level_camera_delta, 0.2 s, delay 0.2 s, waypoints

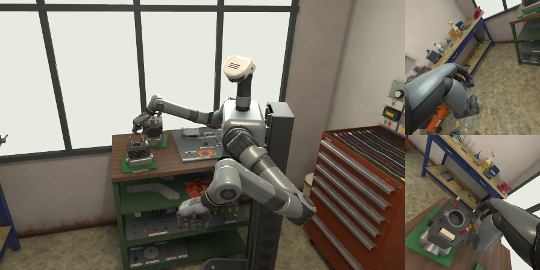R -353 775 1634, -4 100 1, -95 -4 -31, 2, tips 16 33 107, 25 58 109, 6 45 64, -14 43 57. L -20 672 739, 0 100 0, 97 0 -25, 10, tips 18 -28 107, 26 -65 109, 6 -44 75, -13 -40 67. Camera 957, 1 43 90, 100 -2 0

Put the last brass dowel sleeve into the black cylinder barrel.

R500488500500500500502t501499501i500503500m500499510r500498507 L500500500500500500499t500500500i500500500m500500500r500500500
